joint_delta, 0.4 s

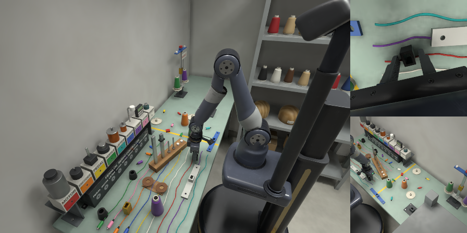R joints -9 34 123 -1 24 -3, 341 46 30, 0 0 -100, -23 97 0, 40. Torso joints 437. Base. Camera 125 785 830, 34 -75 -57, -92 -40 -2

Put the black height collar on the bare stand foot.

R503518503507475491500
